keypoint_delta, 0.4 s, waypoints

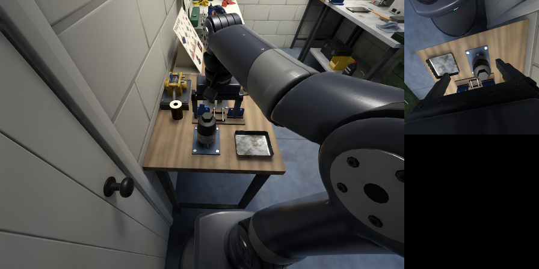R 41 358 366, 0 100 0, -100 0 0, 110. Base. Camera 597, 0 78 62, 100 0 0

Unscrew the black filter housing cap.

R494506515488500444512501554 B500500500
